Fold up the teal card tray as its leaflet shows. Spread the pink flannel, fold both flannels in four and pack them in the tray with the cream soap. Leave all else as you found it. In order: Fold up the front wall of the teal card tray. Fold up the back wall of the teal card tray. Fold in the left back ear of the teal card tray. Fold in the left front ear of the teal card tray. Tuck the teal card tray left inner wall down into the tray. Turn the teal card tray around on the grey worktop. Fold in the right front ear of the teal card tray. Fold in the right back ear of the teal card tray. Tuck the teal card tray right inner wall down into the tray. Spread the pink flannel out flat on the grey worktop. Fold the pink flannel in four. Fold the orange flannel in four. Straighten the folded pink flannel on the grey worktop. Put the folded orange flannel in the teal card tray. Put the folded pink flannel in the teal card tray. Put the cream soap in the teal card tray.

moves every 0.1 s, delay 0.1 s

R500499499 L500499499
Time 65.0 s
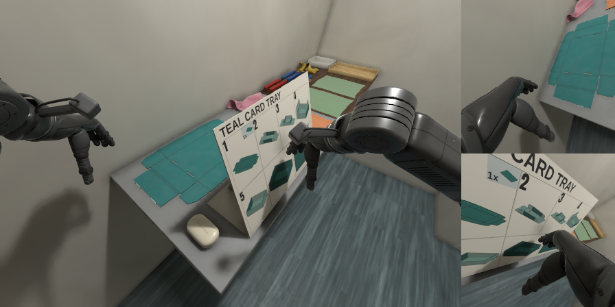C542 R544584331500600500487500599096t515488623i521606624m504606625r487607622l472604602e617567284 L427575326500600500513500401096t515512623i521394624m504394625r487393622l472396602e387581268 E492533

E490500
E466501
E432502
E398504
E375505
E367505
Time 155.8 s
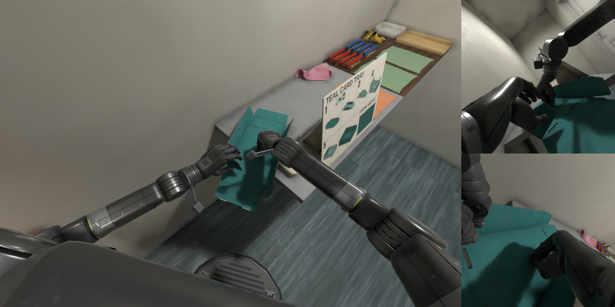C553 R530650367496598522481478596000t514547618i523552626m504549624r487551622l473553609e589606274 L501636340563564544448577464037t515479624i521427626m504427625r488427622l472425609e396613267 E514552

L499500499500501500500
hold
hold
hold
hold
R501502497 L497498497
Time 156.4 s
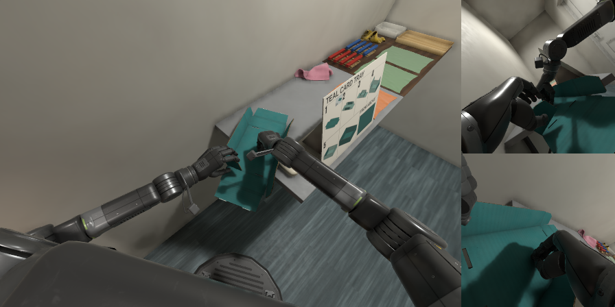C553 R530650367496598522481478596000t514547618i523552626m504549624r487551622l473553609e589606274 L500636340564564543447577464037t515479624i521427626m504427625r488427622l472425609e394612267 E514552

R501498497 L493495493
R501491498t494492502i500501500m500505501r500504500l499503500 L489492489500499501500
R501484499t494483502i500509501m500512501r500509500l499510501 L486489487499499501500
R501479499500497500500t494478502i500509500m500517501r500514500l500511500 L484488487498496503500
R501478498500493500500t499484502i500516501m500513500r501509500l499512500 L483487489496493504500
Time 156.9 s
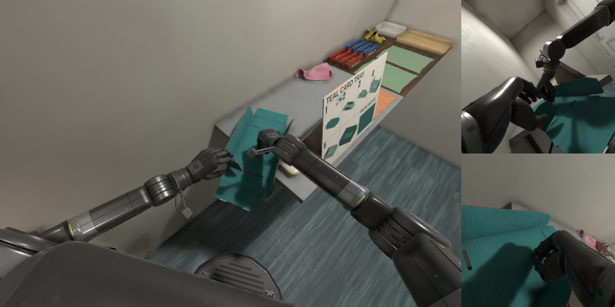C553 R530646366496598521481479596005t510537620i523556627m504557625r487557622l472559610e590605274 L495633335562565543447576463037t515479624i521427626m504427625r488427622l472425609e390609262 E514552

R502477496501487500500t502492502i499509500r500508500l501507499 L482486493495490506500
R503476492501484501500t503498502l500505500 L481486496495490506500
R503478490501482501500t503500501i498501499r500503500 L483488499496492506500
R504482488500482501500t502501501e524478499 L487492500498494504500
R505488486500482501500t502501501e524479497 L493495501499496502500
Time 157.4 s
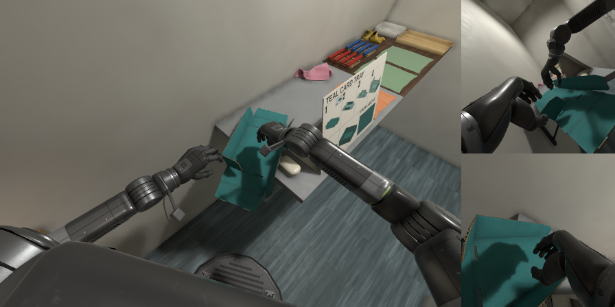C553 R530636363491597521459478588027t512525622i522567626m504567625r487567622l473569609e598598275 L485628333550573546446568450037t515479624i521427626m504427625r488427622l472425609e387608251 E514552

R509492483500482500500
R512495477500481500500
R515495474500482500500t501500501
R516496471499482501500t501500501
R516496472499482501500
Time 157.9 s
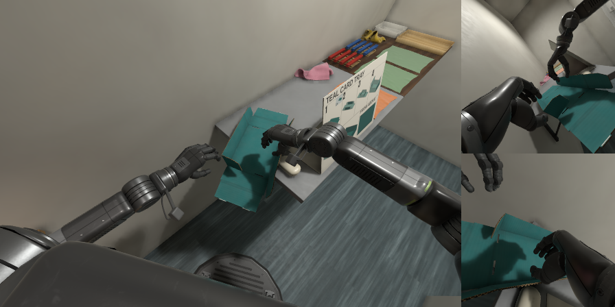C553 R535632352485597517434478572026t513526624i521567626m504567625r488568622l473570609e610588271 L484627333548574547447567448037t515479624i521427626m504427625r488427622l472425609e387608249 E514552

R514497476499482500500t501501500
R512499482500482500500t501500500
R507503489500482500500
R504508495500483500500
R502514499499485500500
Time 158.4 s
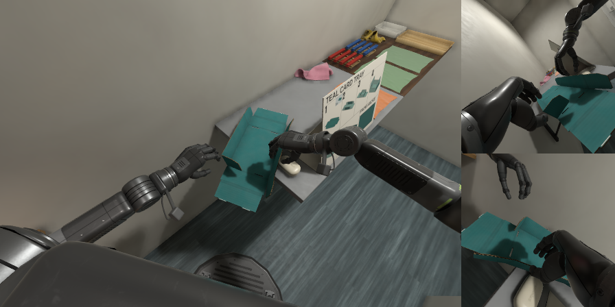C553 R540632343481597512416477549026t515526624i521567626m504567625r488568622l473570609e616584265 L484627333548574547447567448037t515479624i521427626m504427625r488427622l472425609e387608250 E514552

R501516500499488500500
R500516501500492500500
R499514501
R499510501
R498505500
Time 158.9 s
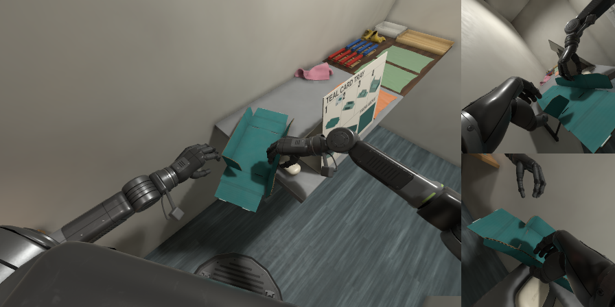C553 R540640343479597509410478536026t515526624i521567626m504567625r488568622l473570609e612589267 L484627333548574547447567448037t515479624i521427626m504427625r488427622l472425609e387608249 E514552

R499502500
hold
hold
Rt500502500i500495499m500497500r500497500l500497500
Rt500504500i500493499m500495500r500495500l500495500
Rr500495500l500495500
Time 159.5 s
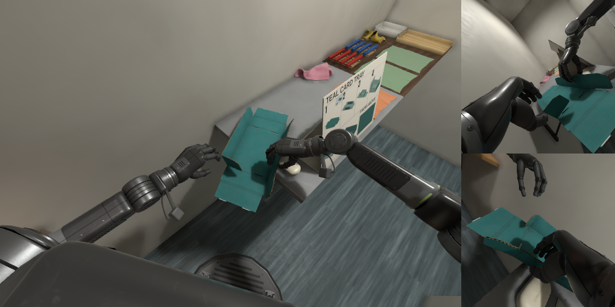C553 R539641343479597509410478536025t515526624i521566626m504567625r488567622l473569609e612590267 L484627333548574547447567448037t515479624i521427626m504427625r488427622l472425609e387608249 E514552

Rt500504500i500496500m500495500r500495500l500494500
Rt500503500i500496500m500495500r500495500l500494500
Rt500503500i500496500m500495500r500495500l500494500
Rt500503500i500496500m500495500r500495500l500494500
Rt500504500i500496500m500495500r500495500l500494500
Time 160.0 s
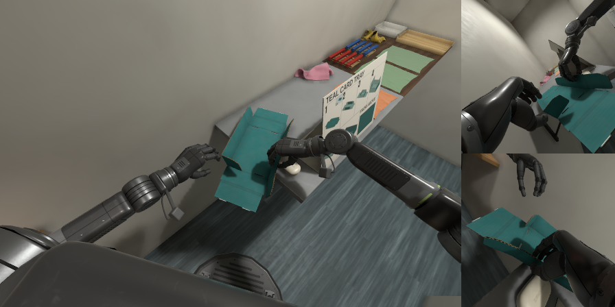C553 R539641343479597509410478536011t515532624i521558625m504559625r488559622l473560609e612590267 L484627333548574547447567448037t515479624i521427626m504427625r488427622l472425609e387608249 E514552

Rt500504500i500496500m500495500r500495500l500495500
Rt500504500i500495500m500495500r500495500
Rt500504500i500496500
Rt500504500
Rt501514495i499493497m500496498r500495500l500496500
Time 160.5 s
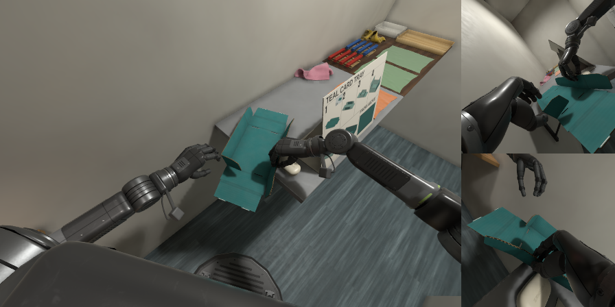C553 R539641343479597509410478536001t515536624i521552626m504552626r488552622l473553610e612590267 L484627333548574547447567448037t515479624i521427626m504427625r488427622l472425609e387608249 E514552

R500500500t503529487i498486493m501492496
Rt506539477i498480489m501489493r501493497
Rt506537478r502491496
Rt506537479i500478489m500488494
Rt504536479i499476488r501495498
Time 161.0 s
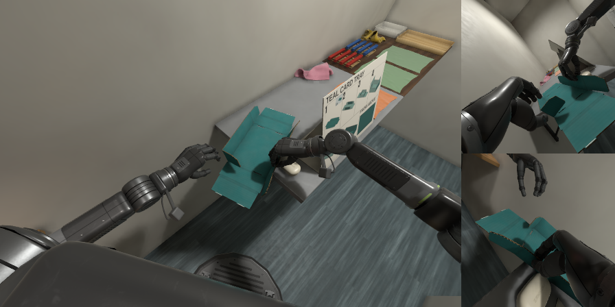C553 R539641343479597509410478536000t516540623i520552625m504550625r488548622l473549610e611590267 L484627333548574547447567448037t515479624i521427626m504427625r488427622l472425609e387608249 E514552

hold
Rm503491495
hold
R500499500
R497499501
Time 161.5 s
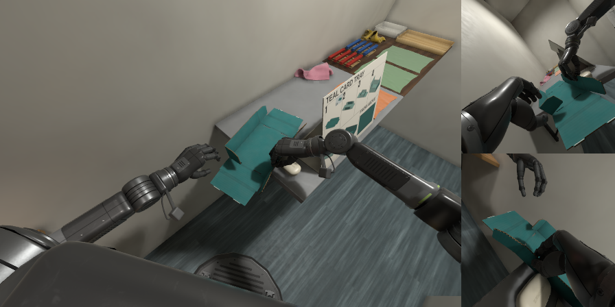C553 R539641343479597509410477536000t517540623i520552626m503549625r488546621l473549610e611590267 L484627333548574547447567448037t515479624i521427626m504427625r488427622l472425609e387608249 E514552

R494499503500501500500
R489499505
R486500506499502500500
R484500507500502500500t502536479e492498511
R483499507500503500500
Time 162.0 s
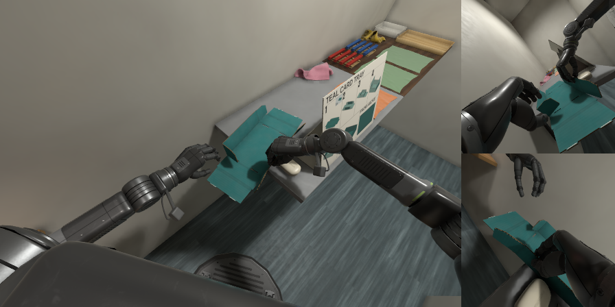C553 R536641345479597509410477538000t517540623i520552626m504549625r488546621l473549610e609590270 L484627333548574547447567448037t515479624i521427626m504427625r488427622l472425609e387608249 E514552

R483499506500504500500
R482500505500504500500
R483500505500505500500
R483499504500505500500
R485500502500506500500
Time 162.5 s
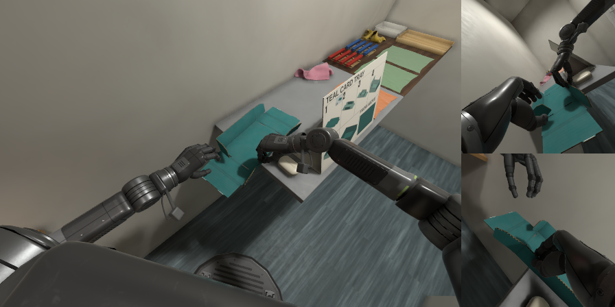C553 R527640348480597510413478543000t517540623i520552626m504549625r488546621l473549610e605590274 L484627333548574547447567448037t515479624i521427626m504427625r488427622l472425609e387608249 E514552

R486500500500506500500t501536480i498475487r500498499
R490500499500506500500
R492499498500504501500
hold
R499500499500501500500
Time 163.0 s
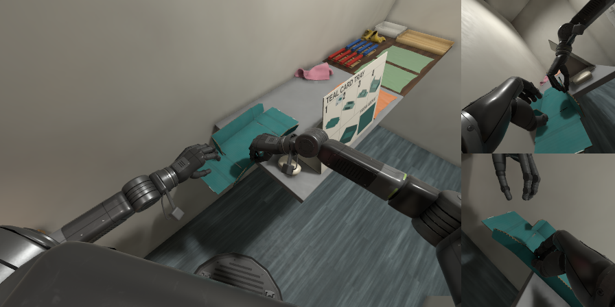C553 R521640349481597512417478551000t517540624i521552626m504549625r487546621l473549610e604590276 L484627333548574547447567448037t515479624i521427626m504427625r488427622l472425609e388608249 E514552

hold
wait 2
Rt500536479
Rt499528486i498481491m501493496r501498499
Rt499510497i499493498m500498499r500499500
Rt500499500i500501500m500501500r500501500l500501500
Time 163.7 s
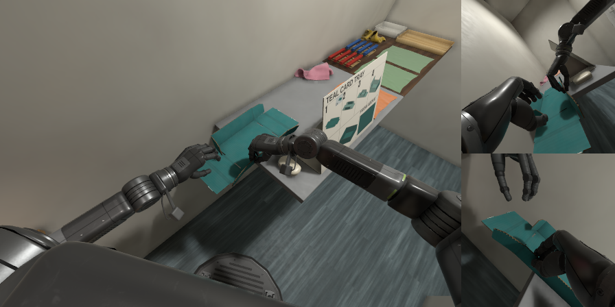C553 R521640348481597512418478552000t516539624i521552626m504549625r487546621l473549610e604590276 L484627333548574547447567448037t515479624i521427626m504427625r488427622l472425609e387608249 E514552

Rt500499500i500501500m500501500r500501500l500502500
Rt500499500i500502500m500502500r500502500l500503500
Rt500499500i500502500m500503500r500503500l500503500
Rt499495500i500508500m500507500r500508500l499507500
Rt499488499i500512499m500513500r500515500l500512500
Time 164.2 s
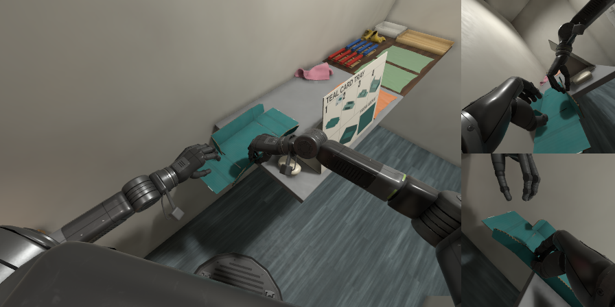C553 R521641348481597512418478552002t517536624i521555626m503552625r487549621l473553609e604590276 L484627333548574547447567448037t515479624i521427626m504427625r488427622l472425609e387608249 E514552

Rt499488500i500511499m500514500l500513500
Rt499494500r500509500
Rr500507500l500507500
Rr500505500
R501498499
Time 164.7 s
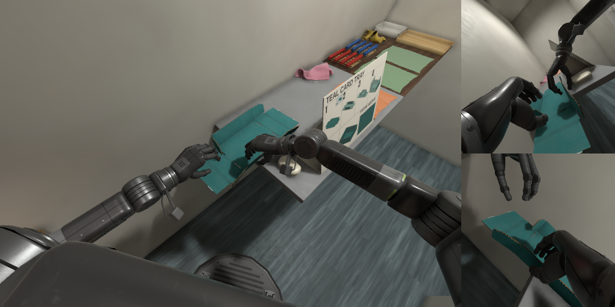C553 R521641348481597512418478552026t515526624i521567625m503567625r487565621l473568609e603590276 L484627333548574547447567448037t515479624i521427626m504427625r488427622l472425609e388608249 E514552

R501497499m501500500
R502495499
R502491499
R503487499
R502483501
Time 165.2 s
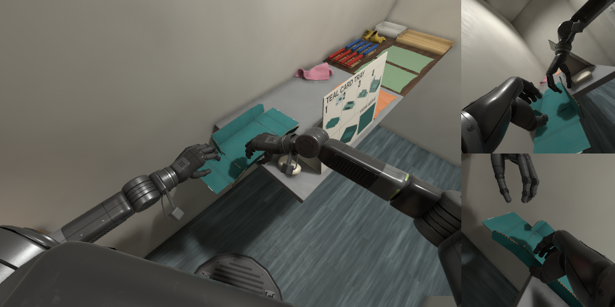C553 R521638348481597512418478552026t515526624i521567625m504567625r487568621l473569610e604589276 L484627333548574547447567448037t515479624i521427626m504427625r488427622l472425609e387608249 E514552

R502481503t500502500i500498500m500498500r500499500l500499500e503488504
R501484507500502500500t500505499m500499500
R502490511500505500500t500501500i500499500r500498500l500498500
R502496520500509500500t500501500r500497500l500497500
R503498529500512500500t501510498i500495499m500497500r500495500l500495500
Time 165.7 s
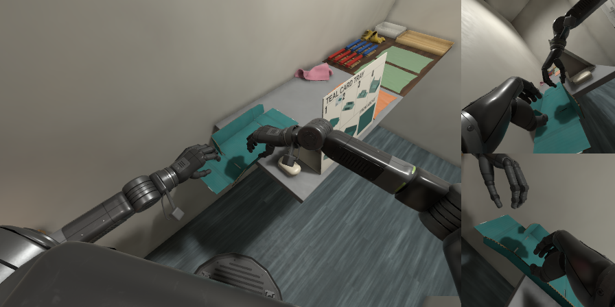C553 R522632351482597513420478556022t515529624i521566625m504566625r487566621l473568610e605585277 L484627333548574547447567448037t515479624i521427626m504427625r488427622l472425609e388608249 E514552

R504499536500513500500t500500501i500499500m500499500r500499500l500498500
R505500539500513500500t500502501i500497501m500496501r500495500l500494500
R506502538501511500500t499500502i500498501m500496501r500495500
R507505536501509501500t500503500i500496500m500495500l500494500
R509510534502507501500t500505500i500494500m500494500r500495500l500494500
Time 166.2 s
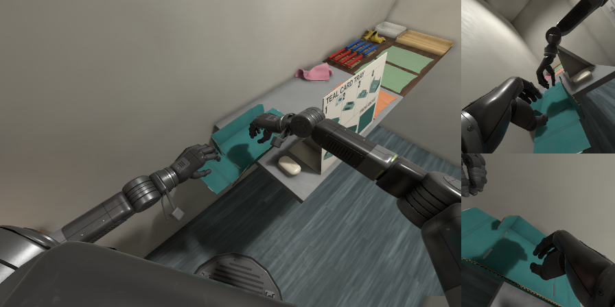C553 R524633369484598516433478570014t515533625i521562626m504562626r487559621l473561610e597585283 L484627333548574547447567448037t515479624i521427626m504427625r488427622l472425609e388609249 E514552

R509514530502506501500t500506500i500494500m500494500r500495500l500494500 L502499499
R507518521501504500500i500495500m500495500r500495500l500495500 L505500498500501500500
R505519513501503500500t500505500i500493500m500494500r500495500 L510501496500502500500
R503520507t500505499m500497499 L516502494500503500500
R502521504t501514495i499492497m500495498 L521503492500503500500
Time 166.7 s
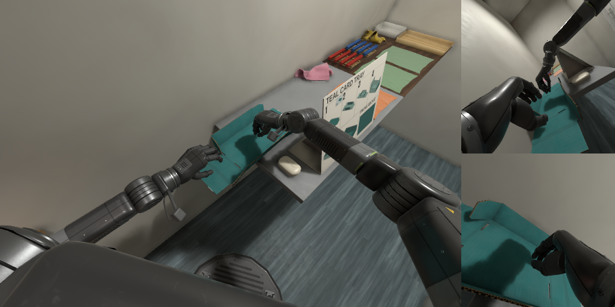C553 R527641381485597518438476575000t515540625i521554626m504553626r487552622l473554610e588588287 L486628332549574546446567449037t515479624i521427626m504427625r488427622l472425609e388609250 E514552

R501519502t503527488i499485493m500492496 L524503491500504500500
R502515500t504530485i498483492m500491496e495504500 L524503491500504500500
R501512499t503520492i498487495m500495498 L524503491500504501500
R501510500t501507497i497494498m500498500 L523503491500503500500
R500507500t500494501i497501500m500500501 L520502492500503500500
